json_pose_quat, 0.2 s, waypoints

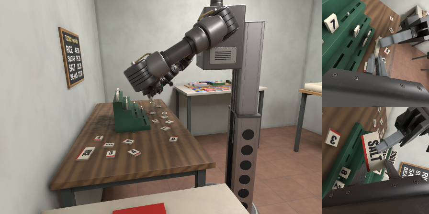R 434 -136 183, 52 73 -44, -1 52 85, 51. L 422 -83 178, 17 -74 -65, -88 -41 23, 7. Base. Camera 240 1108 419, 10 -96 -25, -100 -9 -4
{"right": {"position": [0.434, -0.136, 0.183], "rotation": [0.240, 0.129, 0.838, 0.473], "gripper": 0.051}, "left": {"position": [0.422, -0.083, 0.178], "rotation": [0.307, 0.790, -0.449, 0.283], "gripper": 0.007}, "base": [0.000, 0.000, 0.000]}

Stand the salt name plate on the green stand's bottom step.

{"right": {"gripper": 0.062}, "left": {"gripper": 0.000}}
